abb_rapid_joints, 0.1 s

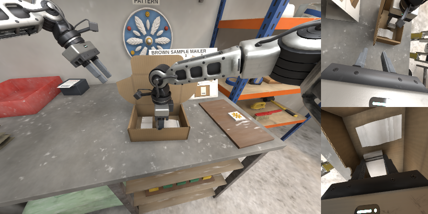R joints 110 10 -114 87 -68 71 -23, 445 -1 41, 0 0 -100, 100 5 0, 49. L joints 122 42 -114 69 -41 84 -65, 527 213 215, 2 -50 -87, -100 -5 0, 40. Torso joints 306. Base. Head 0 37. Camera 127 0 373, 80 0 -61, 0 -100 0
T_ROB_R: MoveAbsJ [110.0,9.6,-114.1,87.0,-68.0,71.4,-23.1], vmax, fine, tool0;
T_ROB_R: g_MoveTo 49.3;
T_ROB_L: MoveAbsJ [121.6,42.5,-114.1,68.7,-41.1,83.7,-64.6], vmax, fine, tool0;
T_ROB_L: g_MoveTo 39.7;
Set_torso [306.5];
Set_base [0.0,0.0,0.0];
Set_head [0.1,37.2];

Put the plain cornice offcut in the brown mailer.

T_ROB_R: MoveAbsJ [108.6,9.1,-115.4,87.3,-69.8,69.9,-22.1], vmax, fine, tool0;
T_ROB_R: g_MoveTo 43.4;
